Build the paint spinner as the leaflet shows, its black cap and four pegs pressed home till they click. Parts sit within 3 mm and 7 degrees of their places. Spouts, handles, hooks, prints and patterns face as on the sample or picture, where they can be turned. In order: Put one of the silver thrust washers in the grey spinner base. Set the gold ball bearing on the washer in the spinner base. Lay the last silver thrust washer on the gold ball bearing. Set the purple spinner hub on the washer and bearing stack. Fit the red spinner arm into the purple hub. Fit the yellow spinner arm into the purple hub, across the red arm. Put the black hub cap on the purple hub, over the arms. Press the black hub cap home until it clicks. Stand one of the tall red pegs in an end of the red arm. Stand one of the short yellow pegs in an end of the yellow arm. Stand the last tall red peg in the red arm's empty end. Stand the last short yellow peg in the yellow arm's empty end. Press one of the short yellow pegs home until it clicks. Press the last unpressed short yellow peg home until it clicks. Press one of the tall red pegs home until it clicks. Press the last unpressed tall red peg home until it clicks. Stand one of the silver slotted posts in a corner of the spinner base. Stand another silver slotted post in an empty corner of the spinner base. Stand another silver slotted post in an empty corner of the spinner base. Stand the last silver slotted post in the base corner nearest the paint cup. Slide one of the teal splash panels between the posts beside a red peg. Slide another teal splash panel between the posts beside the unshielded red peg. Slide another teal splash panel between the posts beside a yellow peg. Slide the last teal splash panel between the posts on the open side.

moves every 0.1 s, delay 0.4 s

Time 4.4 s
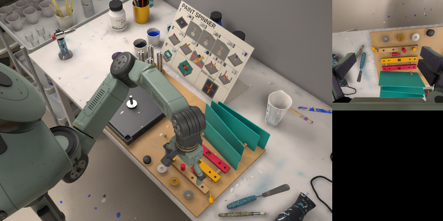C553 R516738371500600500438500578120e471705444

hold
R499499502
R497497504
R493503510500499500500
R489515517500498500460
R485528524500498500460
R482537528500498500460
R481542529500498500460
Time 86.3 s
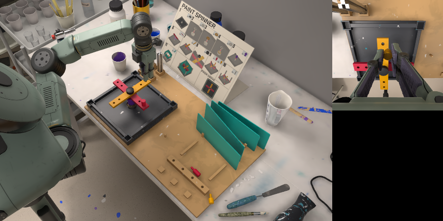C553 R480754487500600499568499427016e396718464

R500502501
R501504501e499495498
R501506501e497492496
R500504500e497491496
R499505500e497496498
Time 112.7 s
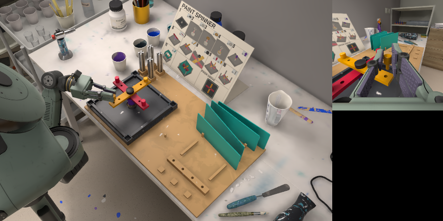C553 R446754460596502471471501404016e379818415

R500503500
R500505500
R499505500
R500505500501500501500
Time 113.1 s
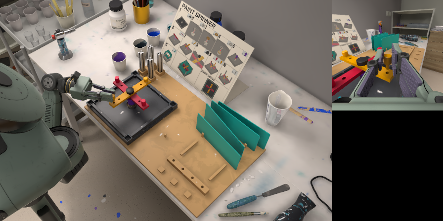C553 R446756461596499472472500404016e380820414

R500505500
R500505500
R500504500
R500503500
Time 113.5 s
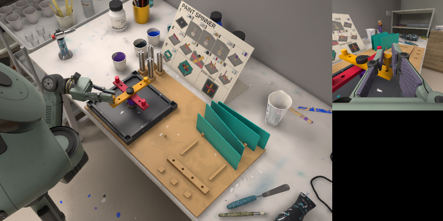C553 R446757460596499472472500404016e381821413

R500502500
hold
hold
hold
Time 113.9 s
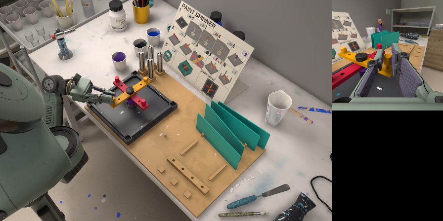C553 R446759460596500472472501404016e382821412

R500502500
R500504500
R500505500
R500505500
R500504500
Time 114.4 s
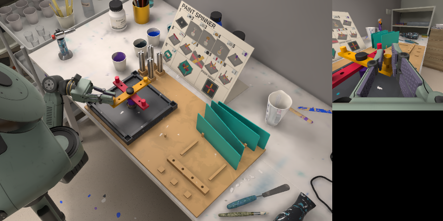C553 R446760461596500472472501404016e382821412

R500503501500500500510
hold
R500500500
hold
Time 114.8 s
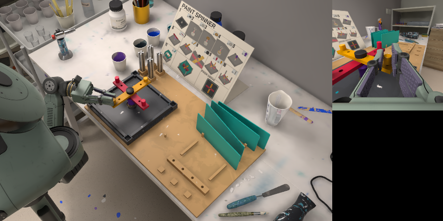C553 R446762460596500472472501404016e383822411

hold
R500494500
R500488500
R502482501501501504500
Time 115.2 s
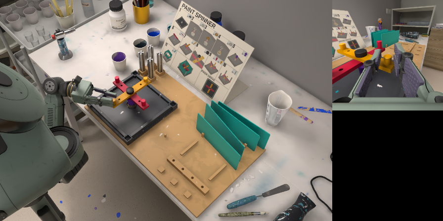C553 R446762461596500472472501404027e383823411

R505479503503503508500e473473527
R509483506507506515500
R512490509510507521540
R515495510513508525540
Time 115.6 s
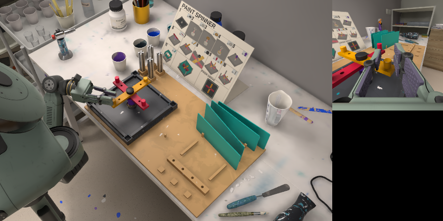C553 R446759461596501472472501404027e382821412

R516498510515509526540
R516501511517509526540e492436545
R516502511517508526540e490430536
R515503512518507525540e490423529
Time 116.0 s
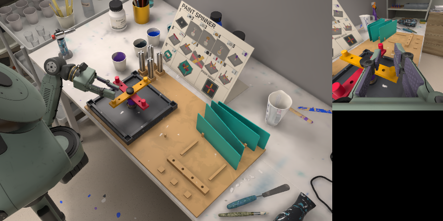C553 R450753463590527465463503407029e370806427

R514503512519507524540e494422523
R515505512520507523540e500421518
R515505512521507523540
R515506513522507522536e513427510
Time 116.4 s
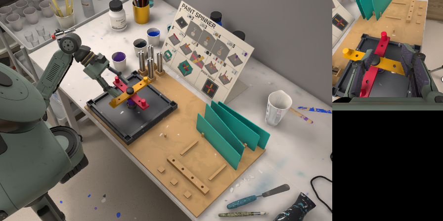C553 R456753468567565466449507414062e365779445

R515509513522506520500
R513512512522505519500
R512514509518504515500
R508515506512503510500
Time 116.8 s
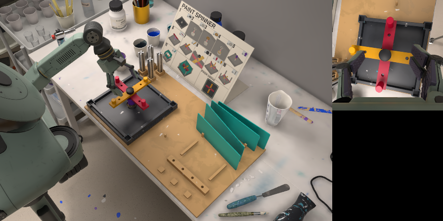C553 R463755473538591482437511423097e366748454

R503514503506502504500
R500509501
R500503500501500500500
hold
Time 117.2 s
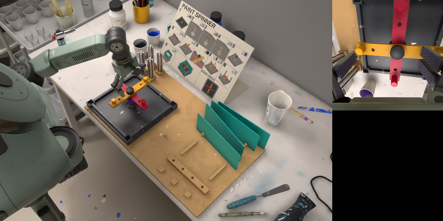C553 R468760478512599507429514431120e374728458

hold
R500503501
R500506501499499500500
R500508500
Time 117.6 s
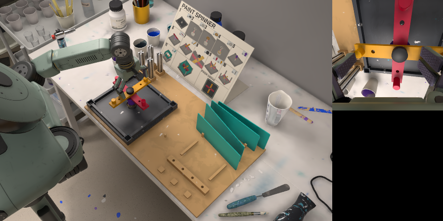C553 R468763478510599510428515433120e376728458

R501508500
R501509500
R500512500
R501515501
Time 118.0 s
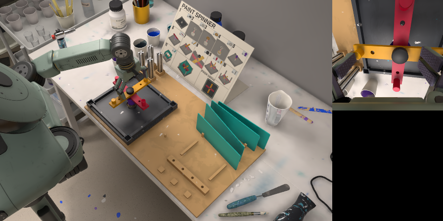C553 R468765478510599510428514432120e376728458

R501518501
hold
R501519501
hold
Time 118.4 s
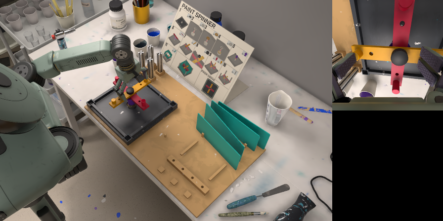C553 R468766478510599510428514432120e376729459

R501517501
R501512501
R501505501
R501497501
R501490500
R500490500
